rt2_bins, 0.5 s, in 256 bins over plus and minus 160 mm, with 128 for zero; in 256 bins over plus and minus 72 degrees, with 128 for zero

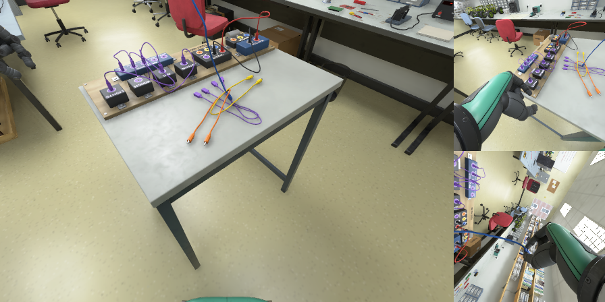R 633 95 462, 83 -47 -30, 49 87 0, 1, tips 14 35 124, 16 58 125, 7 45 63, -10 43 56, -22 42 51. L 523 384 212, 0 -46 -89, -100 1 -1, 13, tips 15 -27 124, 15 -66 125, 6 -43 74, -10 -40 66, -21 -39 59. Base. Head 0 40. Camera 162 0 401, 64 0 -77, 0 -100 0

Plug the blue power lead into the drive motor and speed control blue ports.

0 145 125 158 126 125 137 255 128 128 128 128 128 128 128 128 128 128 128 128 128 128 128 128 128 128 128 128 128 221 128 128 128 128 128 128 128 128 128 128 128 128 128 128 128 128 128 128 128 128
